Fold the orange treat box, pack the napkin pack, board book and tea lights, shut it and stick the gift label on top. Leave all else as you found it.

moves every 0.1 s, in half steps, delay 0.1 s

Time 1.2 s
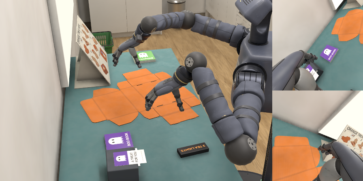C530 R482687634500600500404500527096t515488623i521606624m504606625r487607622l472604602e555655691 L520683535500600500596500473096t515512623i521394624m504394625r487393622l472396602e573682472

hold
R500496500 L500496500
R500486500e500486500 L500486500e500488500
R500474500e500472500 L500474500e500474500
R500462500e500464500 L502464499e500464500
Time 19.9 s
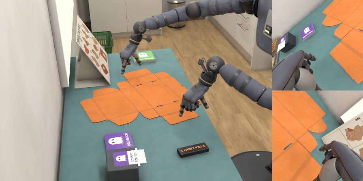C530 R483724700511599509419514443072t515488623i515606624m506544574r490540566l478539560e570657735 L550717581512599503595487528072t515512623i515394624m506457575r490460567l479461560e635691544

L427516570502502499500e436480563
L429508570e438474563
L439508560
L457512544500500500500
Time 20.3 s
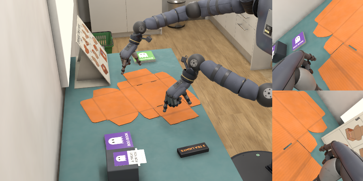C530 R483724700511599509419514443072t515488623i515606624m506544574r490540566l478539560e570657735 L534720597514599504595486526072t515512623i515394624m506457575r490460567l479461560e621687558

L479518521
L495518506
L501512498
hold
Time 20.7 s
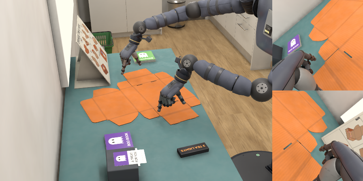C530 R483724700511599509419514443072t515488623i515606624m506544574r490540566l478539560e570657735 L530724601514599503595486526072t515512623i515394624m506457575r490460567l479461560e616685565

hold
hold
R506524506 L504522505
R509544510 L509542508
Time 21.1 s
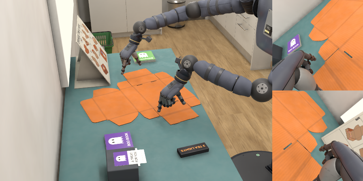C530 R483724700511599508419514443072t515488623i515606624m506544574r490540566l478539560e570657735 L530724601513599504595486526072t515512623i515394624m506457575r490460567l479461560e616686565

R509540508 L509540508
R506526505 L506526505
R504516501 L502516501
R502512499 L502512499
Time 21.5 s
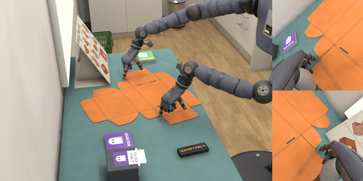C530 R485732702511599509419514443072t515488623i515606624m506544574r490540566l478539560e571661735 L532732603514599504595486526072t515512623i515394624m506457575r490460567l479461560e619689567

R500506500
L502502499
hold
hold
L500500500
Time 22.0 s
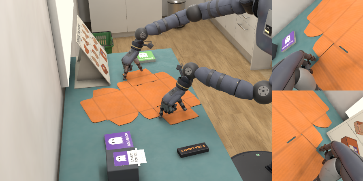C530 R485734702511599509419514443072t515488623i515606624m506544574r490540566l478539560e571661734 L532733603513599504595486526072t515512623i515394624m506457575r490460567l479461560e619689567

hold
R500502500 L500502500
R502506499 L500504500
R502506499 L500506500
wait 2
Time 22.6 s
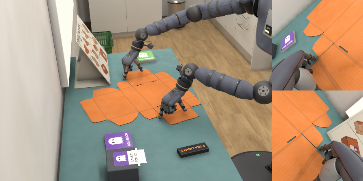C530 R485734702511599508419514443072t515488623i515606624m506544574r490540566l478539560e571662734 L532734603513599504595486526072t515512623i515394624m506457575r490460567l479461560e619689567

hold
R500506500 L500506500
R500510500 L500508500
L500508500
L500508500
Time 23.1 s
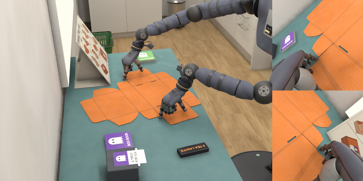C530 R485734702510599508419513443072t515488623i515606623m506544574r490540566l478539560e571662734 L532734603513599503596487526072t515512623i515394623m506457575r490460567l479461560e619689567

hold
Ri501499501
R501508502 Li501502501
R506502505501500496500 L505502503
R512498507 L512496505
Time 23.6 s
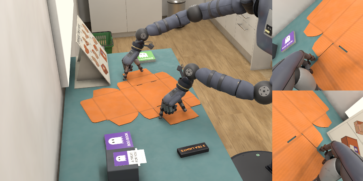C530 R485735702510599508419513443072t515488623i515606624m506544574r490540566l478539560e571662734 L532734603512599503596487527072t515512623i515393623m506457575r490460567l479461560e620690567

R518498503501502498500 L513496500501502498500
R523500499 L513498494
R534500496500504500500 L519500486500506500500
R547500490500508500500e522480537 L523500480500508500500
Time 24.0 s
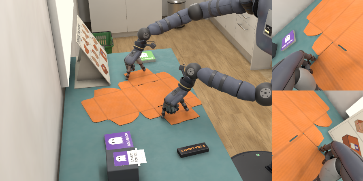C530 R489734703511599508418514444072t515488623i515605624m506544574r490540566l478539560e574661738 L535734602513599504596486525072t515512623i516395624m506457575r490460567l479461560e621691565

R561500488499510498500e528470544 L530500476500508500500
R573500486499510498500e532470545 L537500472500510500500
R585500485499510498500e539474545 L540500467502512499500
R590500481499512498500e538472541 L542500466501512498500
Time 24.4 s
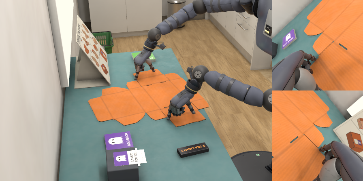C530 R503734700512599507414514450071t515488623i515605624m506544574r490540566l478539560e580655747 L542734597513599503598487518072t515512623i516395624m506457575r490460567l479461560e627693558

R592500480500514500500i500501500 L544500466499512498500e535502452
R590502481499514498500 L544500466500514500500
R584500481499512498500i500501499 L541500469500512500500i499500500
R578500481499510498500 L537500472500510500500
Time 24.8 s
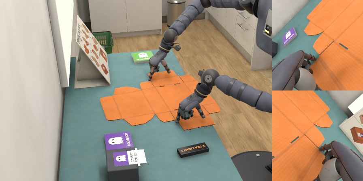C530 R523734696512599505410513459072t515488623i515606623m506544574r490540566l478539560e588649755 L551734589513599501599487508072t515512623i516395624m506457575r490460567l479461560e635694548

R566500484499510498500 L530500476500510500500
R555500488499508498500 L524500482501508498500
R537500491500506500500i500500501 L517500488499506498500
R521500494 L512502492
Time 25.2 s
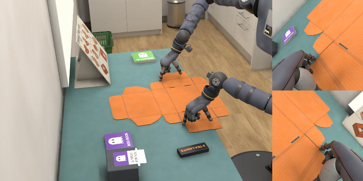C530 R537734692513599504407514465072t515488623i515606623m506544574r490540566l478539560e592645759 L558734584514599501599486502072t515512623i515395624m506457575r490460567l479461560e642694541

R511502497 L505502496500502500500
hold
Ri501498501 L500500500i501500500
hold
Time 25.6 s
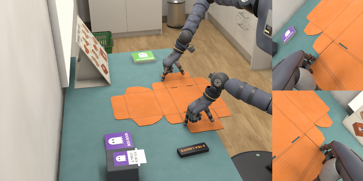C530 R539734692513599504407513466073t515488623i515607623m506544574r490540566l478539560e593645759 L559734584514599500599486500072t515512623i515394624m506457575r490460567l479461560e644694540

R498498501 L498498501
R496486499i501498501 L496484499
R494474500 L493472498i500498499
R496478499 L496480499
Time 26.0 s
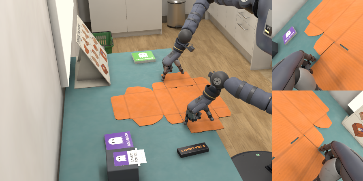C530 R538732692513599504407514465072t515488623i516605624m506544574r490540566l478539560e593644759 L558732584514599500599486500071t515512623i516397625m506457575r490460567l479461560e643694540

Ri499501500
L500498500
hold
hold
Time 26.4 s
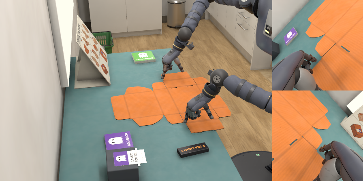C530 R538730692513599504407514465071t515488623i515604624m506544574r490540566l478539560e593643760 L558730583514599500599486500070t515512623i516398625m506457575r490460567l479461560e642693540

hold
R499500498 L501500498
R496500495 L501500496 B499500498
R494500494 L498500494500498500500 B498500495
R493500492 L498500492 B497500491
R493500490500498500500 L497500490500498500500 B497500489
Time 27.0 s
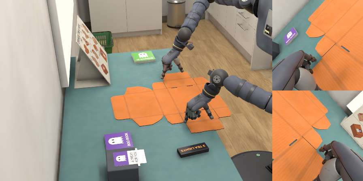C530 R538730692513599504407514466071t515488623i515604624m506544574r490540566l478539560e594644760 L558730583514599500599486500070t515512623i516398625m506457575r490460567l479461560e642693540

R489500485500496500500 L498500486500498500500 B496500487
R483500478500496500500 L499500482500496500500 B495500485
R481500472500496500500 L499500477500494500500 B494500483
R481498470500494500500 L500500473500494500500 B494500482
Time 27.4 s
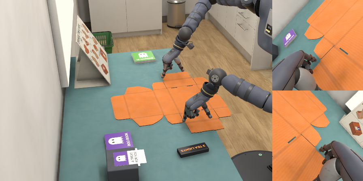C530 R539730694513599504406514468071t515488623i515604624m506544574r490540566l478539560e598647761 L556730586514599500599486499070t515512623i516398625m506457575r490460567l479461560e640693541

R477498467500494500500 L501500470500494500500 B494500480
R474500464500494500500 L500500466500494500500 B493500479
R473500460500492500500 L500500465500494500500 B492500478
R472498456500492500500 L502500464500492500500 B492500477
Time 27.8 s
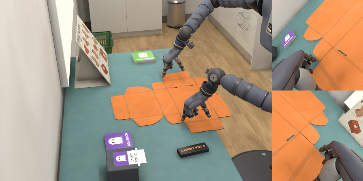C530 R539730696513599504406514469071t515488623i515604624m506544574r490540566l478539560e603653763 L555730587514599500599486497070t515512623i516398625m506457575r490460567l479461560e639692541

R472498456500492500500 L505498461500492500500 B493500477
R470500457500492500500 L505500461500492500500 B493500477
R469502453500492500500 L502502460500490500500 B492500477
R471500452500490500500 L502500460500490500500 B492500478
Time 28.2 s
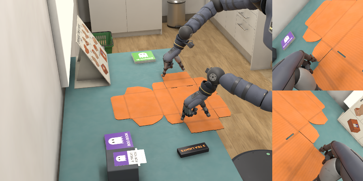C530 R539730697514599504406514470071t515488623i515604624m506544574r490540566l478539560e607659762 L555730588514599500599486496070t515512623i516398625m506457575r490460567l479461560e638691541

R473498454501490502500 L504498459500492500500e514488477 B493500479
R474500456501492502500 L505498461500492500500 B494500480
R475500458500492500500 L503500463500492500500 B494500482
R475500459500492500500 L504502465500492500500 B494500484
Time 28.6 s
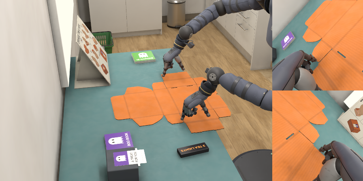C530 R540730697514599504406514469071t515488623i515604624m506544574r490540566l478539560e611664760 L555730588514599500599486497070t515512623i516398625m506457575r490460567l479461560e637689540

R478500463500494500500 L507500467500494500500 B495500486
R482498468500494500500 L508500470500494500500 B496500487
R485500471500494500500e480502481 L504500474500494500500 B497500490
R488500474 L504500478500496500500 B498500493
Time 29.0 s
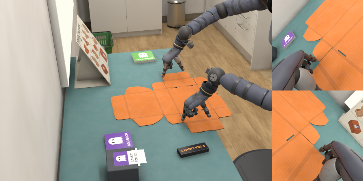C530 R539730696514599504406515469071t515488623i515604624m506544574r490540566l478539560e612667758 L556730587514599500599486497070t515512623i516398625m506457575r490460567l479461560e638688539

R489500478501496502500 L505500482500496500500 B498500496
R493500483 L506500486
R496498487498498501500 L505500490500498500500
R498498492 L504500493500498500500
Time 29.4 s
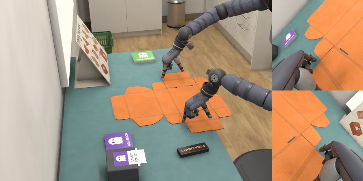C530 R538730694513599505407514467071t515488623i515604624m506544574r490540566l478539560e611667756 L556730585514599500599486499070t515512623i516398625m506457575r490460567l479461560e639688537

R498500494500498500500 L501500496
L501500498
hold
R500500500
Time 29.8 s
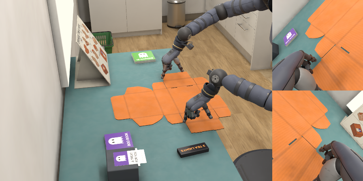C530 R538730692513599505407514466071t515488623i515604624m506544574r490540566l478539560e611668755 L557730584514599500599486500070t515512623i516398625m506457575r490460567l479461560e640687536

hold
hold
R496486499 L496486499
R495472497500496500500 L494470500t500496501i500504500
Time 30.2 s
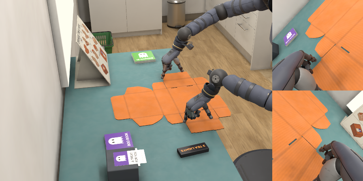C530 R538730692513599505407514466071t515488623i515604624m506544574r490540566l478539560e611668755 L557730584514599500599486500070t515512623i516398625m506457575r490460567l479461560e640687536

R502466493497476505500 L499452504t500488501i500511500
R511468488496454507500 L510444514t500488501
R514472479494442508500 L533464527500498508500t500489498i500506497
R515478466494440506500 L554496540498496515500t500490493i500509486
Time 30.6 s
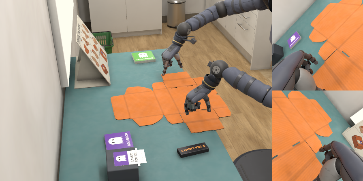C530 R538723690508600505417510445071t515488623i515604624m506544574r490540566l478539560e611665757 L558719586512599501599488500052t515500624i516410625m506457575r490460567l479461560e638685536

R516490449495440504500 L565512543497496518500t500488486i500512483
R513500433497440503500 L565514543499498519500t501489485i501510486
R513504427496440501500 L563514543499498519500t500495491i500503494
R513504427496440501500 L562512546499496519500t500495495i500502499
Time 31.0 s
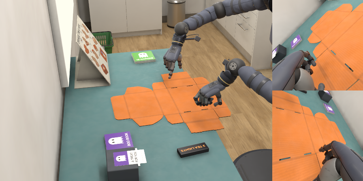C530 R541721678503600504450505413071t515488623i515604624m506544574r490540566l478539560e607665754 L571722595498600500600502503030t516485610i516424608m506457575r490460567l479461560e647690535

R513504427494442502500 L557512552499496519500t500494498i501504499m500500498r500499498l500500499
R513504427494442502500 L550512556499494517500t500498499i500501500m500500499r500500499l500501500
R513506427496440501500 L543512560498492515500l500501500e518538545
R513510431496444501500 L536514564498490513500t500501500m500500501r500500501e511540555
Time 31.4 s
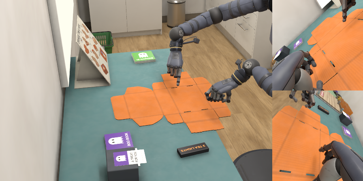C530 R544722661501600501493501400071t515488623i515604624m506544574r490540566l478539560e600668741 L583724607484599499599516507025t516481607i516426607m506457574r490460565l479461559e656697540

R508530452497460503500 L531516568498490513500l500499500e509542564
R503546474499478502500 L530516570500490513500
R502544493 L528514571500490513500
R502532499 L525518568498490513500
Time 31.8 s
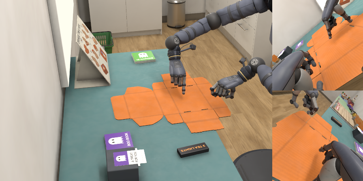C530 R545729652500600500519500402071t515488623i515604624m506544574r490540566l478539560e595671728 L590727622475597496596525514026t516482607i516425608m506457574r490460566l478461560e659706553

R500530500 L518526551497494511500
R500532500500500500500e502506493 L508534533499498509500
R500532500 L501532518500498506500
R500530500 L499524509
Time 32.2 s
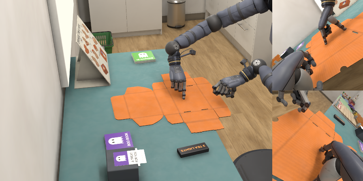C530 R545736652500600500519500402072t515487623i515604624m506544574r490540566l478539560e596674726 L592733632467594494593533518026t516482607i516425608m506457574r490460566l478461560e662711565

R501532502
Ri500503499
Rt499503501
Rt499504501i500504498
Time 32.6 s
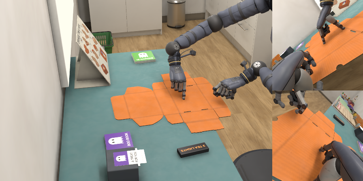C530 R545736652499600499519499402073t516485622i516604624m506544574r490540566l478539560e596674725 L593735633466594494592534518026t516482607i516425608m506457574r490460566l478461560e662711566

L496502499
hold
Rt499505502 L494504500
Ri499505498 L491504499
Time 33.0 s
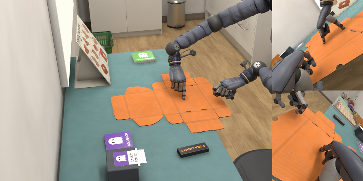C530 R545736652499600499519499402074t516485622i516604624m506544574r490540566l478539560e596674726 L593735632466594494592534518026t516482607i516425608m506457574r490460566l478461560e663711566

Rt498506502 L491502499
Rt498507502i499506498
hold
Rt498507502
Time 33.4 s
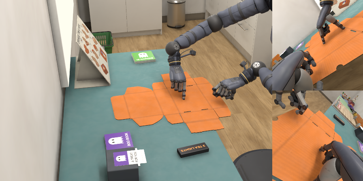C530 R545736652499600499519499402073t516486623i515605624m506544574r490540566l478539560e595674726 L592735632466594494592534518026t516482607i516425608m506457574r490460566l478461560e662711566

L494508500498500501500e494498495
Rt498507502i499504498 L492526500499502504500e496498495
L485538498499502504500
L471530494499500502500
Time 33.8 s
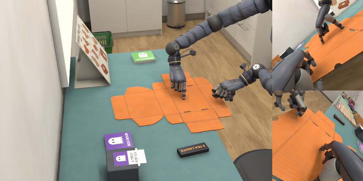C530 R545736652499600500519500402073t515487623i515606623m506544574r490540566l478539560e595674726 L592739633464593493592536517026t516482607i516425608m506457574r490460566l478461560e662711565

L462510493
Rt498508502i500502500 L471488494
Ri500501500 L484474496
L489464497
